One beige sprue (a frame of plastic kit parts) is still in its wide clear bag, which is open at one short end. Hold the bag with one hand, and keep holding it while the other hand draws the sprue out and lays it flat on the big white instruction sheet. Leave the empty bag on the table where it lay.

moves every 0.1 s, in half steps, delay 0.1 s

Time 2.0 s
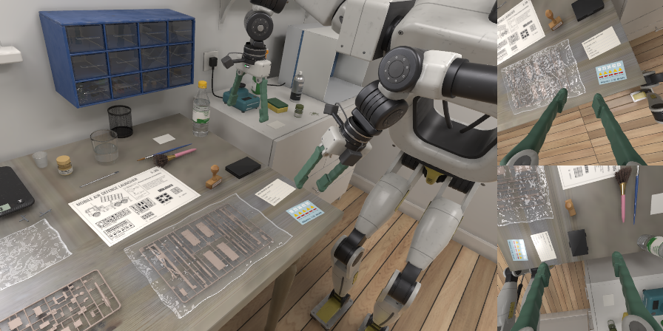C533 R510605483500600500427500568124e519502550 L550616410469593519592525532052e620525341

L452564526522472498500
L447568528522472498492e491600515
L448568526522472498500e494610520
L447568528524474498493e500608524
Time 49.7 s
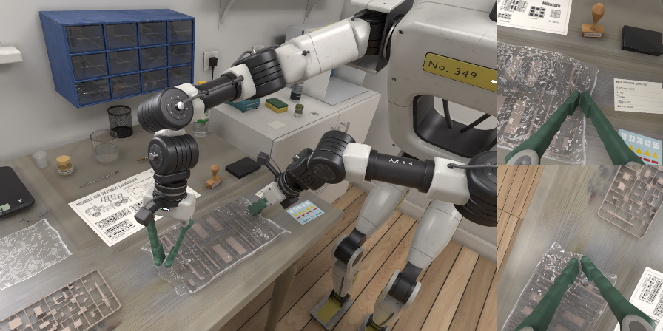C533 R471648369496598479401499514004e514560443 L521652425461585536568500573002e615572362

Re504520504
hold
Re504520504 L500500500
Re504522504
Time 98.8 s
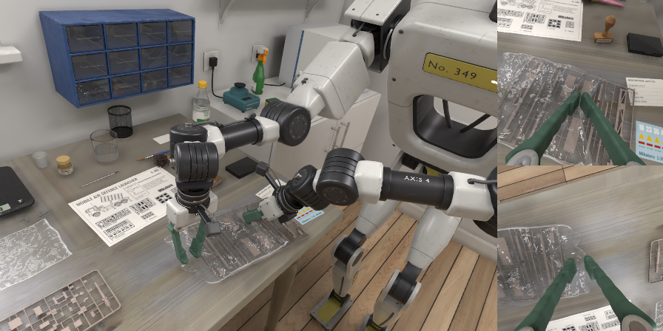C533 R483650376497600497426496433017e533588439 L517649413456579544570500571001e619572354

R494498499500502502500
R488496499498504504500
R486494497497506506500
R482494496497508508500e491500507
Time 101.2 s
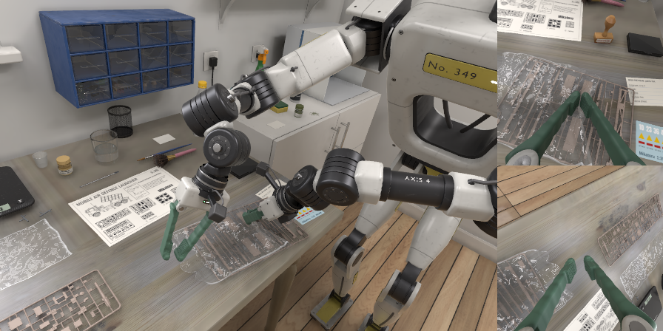C533 R475635365464588470420454462017e513580459 L517649413456579544570500571001e619572354

R480466520500482502500e461444539
R484474529502484502500e462444541
R487482537504486500500e466446543
R488488543506486499500e470446542
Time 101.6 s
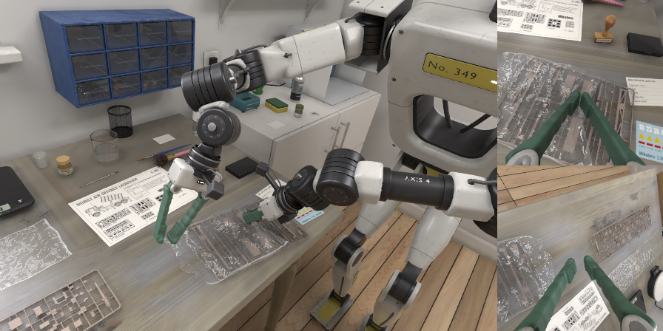C533 R471629370465587466427452452017e505568467 L517649413456579544570500571001e619572354

R492492549506488497500e474450544
R493498554507488493500e478454544
R497504556509490493500e482458543
R499506558509492493500e487462539
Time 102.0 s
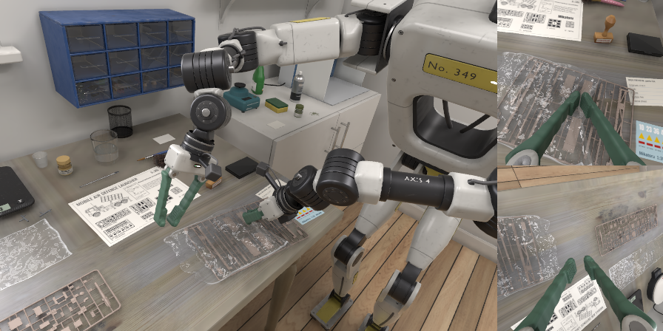C533 R469628380471590467430456444017e499557477 L517649413456579544570500571001e619572354

R501508558509494491500e489466539
R501508556507496491500e491468537
R503512556507496491500e493474538
R506510553507496491500e493472530
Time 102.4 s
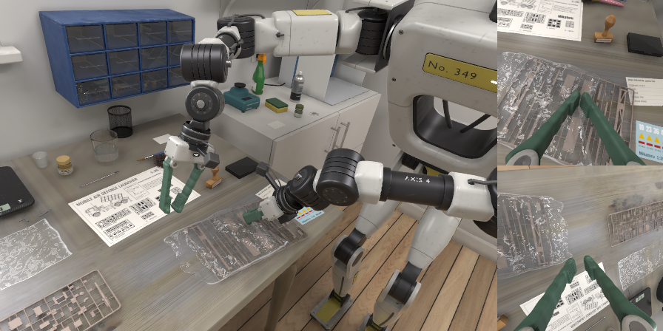C533 R470629393477593471430463439017e496550485 L517649413456579544570500571001e619572354

R506510549507498491500e496480528
R507508541505498490500e496482520
R507508537505498492500e498484522
R506506529504500494500e499488514
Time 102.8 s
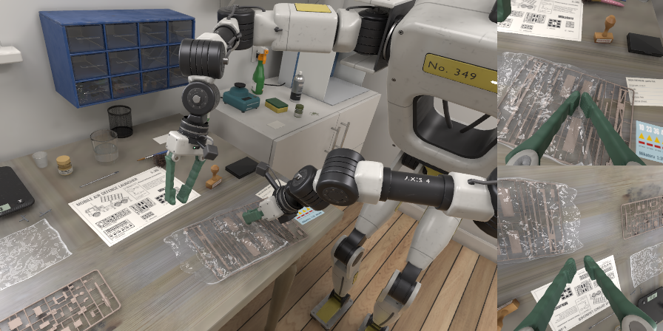C533 R471632403484595474429471436017e495545492 L517649413456579544570500571001e619572354

R504504522503500494500e499492510
R505504514502500496500
R501500508 L500500500
hold
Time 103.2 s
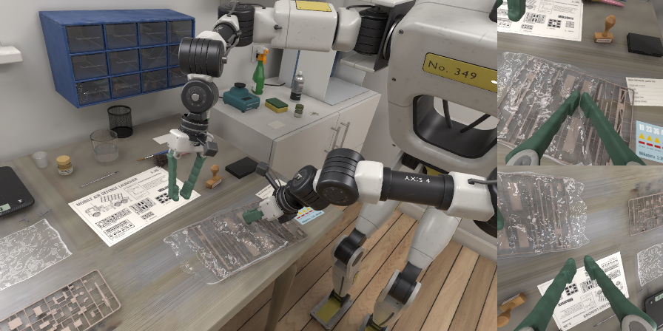C533 R472632407486596476428474435017e495543495 L517649413456579544570500571001e619572354

hold
hold
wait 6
R505500508 L504494502
R514500519500500498500 L508486503
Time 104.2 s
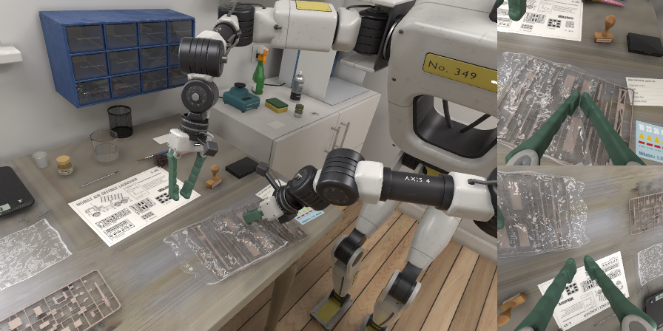C533 R472632407486596476428474435017e495543495 L517649413456579544570500571001e619572354

R527498536498498496500 L512474505502500502500
R538496551 L518468506504500502500
R547496564498500496500 L519464508504500502500
R552498571498498496500 L519464510502500502500
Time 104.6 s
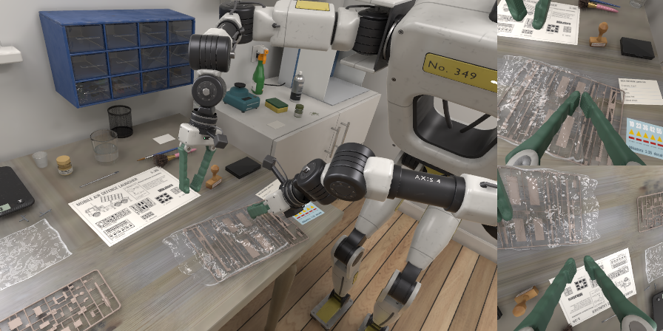C533 R478632416488596475428474435017e495543504 L520643414455578545570499571001e621572350

R556498571497498494500e513492577 L517462511502502502500
R561498567 L515464511
R567498560498498496500 L511466513
R574500554498496496500 L505466510
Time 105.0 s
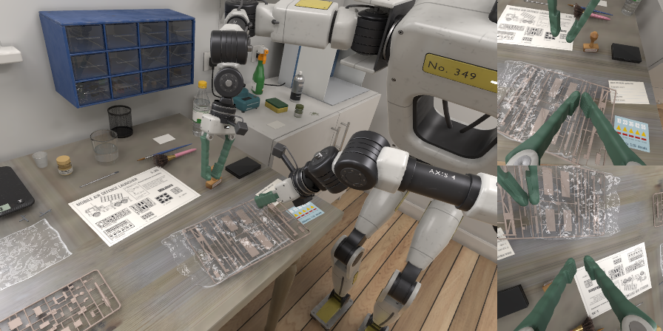C533 R491631431491596473428475435017e498542520 L524636416455577546571500571001e624571346

R576500551496496498500 L492474501
R576500549496498498500 L478484494
R577502537496498498500 L469490491
R577506519496498498500 L465492487
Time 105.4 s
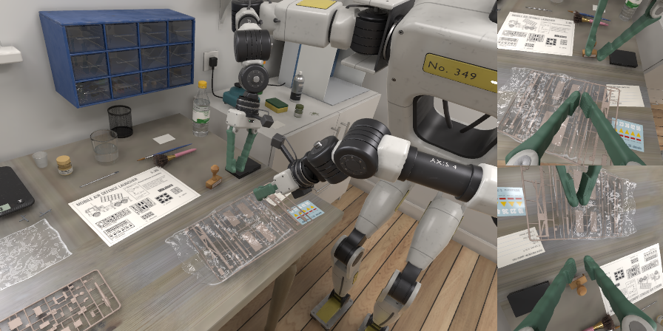C533 R507631442492595470429474434017e502543533 L521631417455577546571500571001e622567346

R577508494494498501500 L471494487
R576512476492498501500e488508471 L481498490
R569512466492498501500 L488498495
R557510463492498503500
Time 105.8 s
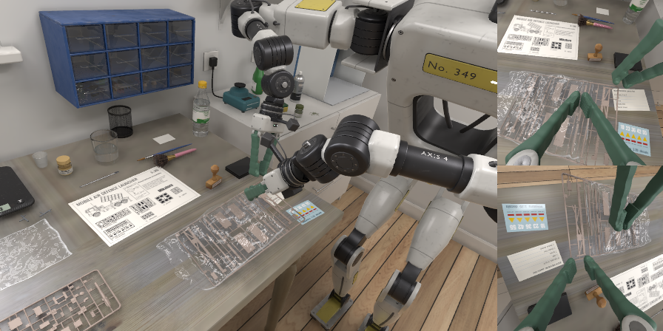C533 R523633440491594466430470435017e502544533 L516630414455577546571499570001e618564350

R543508472 L500500500
R528506482496498502500
R513502491
hold
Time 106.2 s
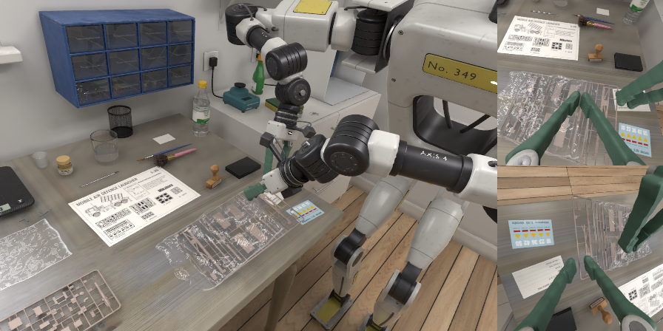C533 R532634435490592462432466435017e499547523 L515630414455577546571500571001e618564350

R500500500
hold
hold
R500500500
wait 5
R507500491504504500500
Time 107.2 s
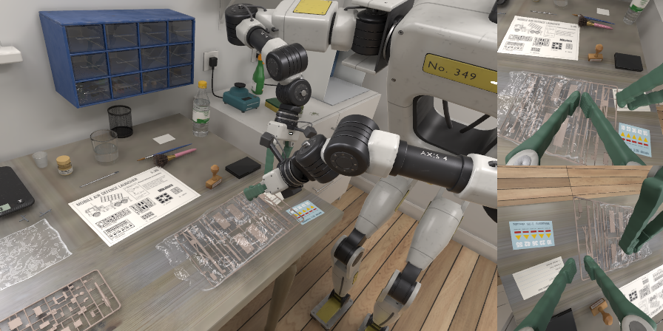C533 R532634435490592462432466435017e499548523 L515630414455577546571500571001e618564350

R512500481508506503500
R519502469512508503500
R523502464514512505500e483482346 L500500498
R525504464516512505500e492466337
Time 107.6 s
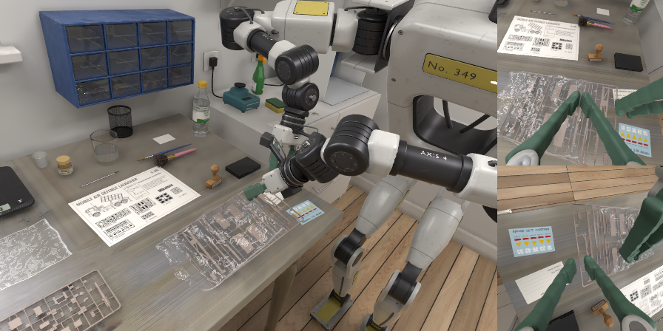C533 R535635430487594468429469437017e496548509 L515630414455577546571500571001e618564350

R521504466513510507500e502460354
R518510475508506505500e508474400
R513514483e507486446
hold
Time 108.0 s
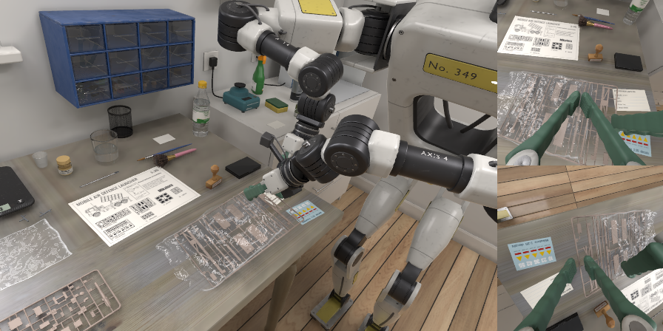C533 R539636424482595476426470439017e496542481 L516629414455576546571500571001e618564350

L498500502
R500500500
hold
hold
hold
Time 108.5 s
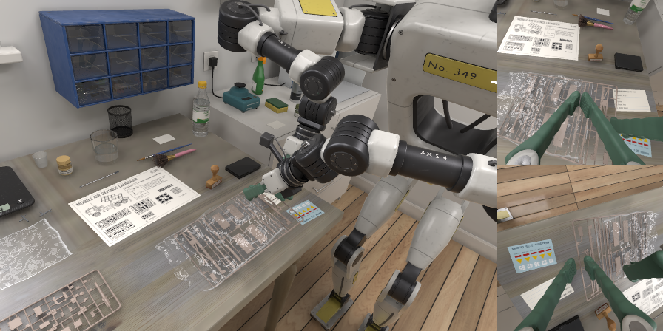C533 R540637423482595476426471439017e497541478 L515630414455577546571500571001e618564350

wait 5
R498504500
R498510498e500494496
R496516498e503490494
R496516496e503492494
